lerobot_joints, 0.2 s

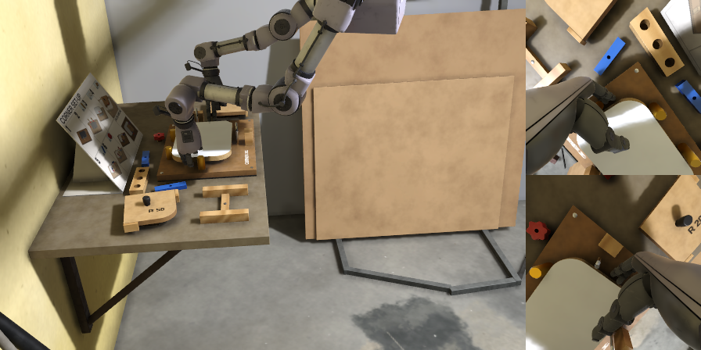R joints 47 -8 29 11 -83 75, 582 -95 74, -29 76 -58, 18 -55 -82, 90, tips 15 -12 123, 25 97 127, 5 89 127, -11 40 66, -27 38 59. L joints 22 -3 73 15 -91 112, 554 173 72, 27 -77 -58, 22 -53 81, 81, tips 15 -6 125, 25 -100 126, 5 -104 125, -11 -40 66, -27 -38 59. Torso joints 658. Base. Camera -204 1624 876, 28 -82 -50, -95 -30 -5
{"right_j1.pos": 47.5, "right_j2.pos": -8.4, "right_j3.pos": 29.3, "right_j4.pos": 11.3, "right_j5.pos": -83.0, "right_j6.pos": 74.8, "right_grip.pos": 94, "right_thumb_x.pos": 14.9, "right_thumb_y.pos": -12.0, "right_thumb_z.pos": 123.1, "right_index_x.pos": 25.0, "right_index_y.pos": 96.9, "right_index_z.pos": 127.0, "right_middle_x.pos": 5.0, "right_middle_y.pos": 89.3, "right_middle_z.pos": 126.5, "right_ring_x.pos": -11.3, "right_ring_y.pos": 40.0, "right_ring_z.pos": 65.7, "right_little_x.pos": -27.1, "right_little_y.pos": 37.8, "right_little_z.pos": 59.4, "left_j1.pos": 22.4, "left_j2.pos": -2.6, "left_j3.pos": 73.0, "left_j4.pos": 14.6, "left_j5.pos": -90.5, "left_j6.pos": 112.3, "left_grip.pos": 84, "left_thumb_x.pos": 15.0, "left_thumb_y.pos": -6.2, "left_thumb_z.pos": 124.5, "left_index_x.pos": 25.4, "left_index_y.pos": -100.0, "left_index_z.pos": 126.1, "left_middle_x.pos": 5.0, "left_middle_y.pos": -103.8, "left_middle_z.pos": 125.2, "left_ring_x.pos": -11.3, "left_ring_y.pos": -39.8, "left_ring_z.pos": 65.7, "left_little_x.pos": -27.1, "left_little_y.pos": -37.9, "left_little_z.pos": 59.2, "t1.pos": 658.2, "forward.pos": 0.0, "left.pos": 0.0, "turn_left.pos": 0.0}

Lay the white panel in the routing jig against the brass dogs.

{"right_j1.pos": 47.3, "right_j2.pos": -7.7, "right_j3.pos": 31.1, "right_j4.pos": 12.2, "right_j5.pos": -85.0, "right_j6.pos": 74.4, "right_grip.pos": 100, "right_thumb_x.pos": 15.6, "right_thumb_y.pos": -12.5, "right_thumb_z.pos": 123.4, "right_index_x.pos": 26.0, "right_index_y.pos": 105.0, "right_index_z.pos": 125.0, "right_middle_x.pos": 5.0, "right_middle_y.pos": 103.0, "right_middle_z.pos": 126.0, "right_ring_x.pos": -11.4, "right_ring_y.pos": 40.0, "right_ring_z.pos": 65.8, "right_little_x.pos": -27.4, "right_little_y.pos": 37.7, "right_little_z.pos": 59.5, "left_j1.pos": 22.0, "left_j2.pos": -1.6, "left_j3.pos": 75.1, "left_j4.pos": 15.9, "left_j5.pos": -92.2, "left_j6.pos": 112.4, "left_grip.pos": 74, "left_thumb_x.pos": 15.0, "left_thumb_y.pos": -16.3, "left_thumb_z.pos": 124.5, "left_index_x.pos": 25.9, "left_index_y.pos": -103.8, "left_index_z.pos": 124.5, "left_middle_x.pos": 5.0, "left_middle_y.pos": -103.5, "left_middle_z.pos": 125.1, "left_ring_x.pos": -11.4, "left_ring_y.pos": -40.2, "left_ring_z.pos": 65.7, "left_little_x.pos": -27.2, "left_little_y.pos": -37.8, "left_little_z.pos": 59.3, "t1.pos": 658.3, "forward.pos": 0.0, "left.pos": 0.0, "turn_left.pos": 0.0}
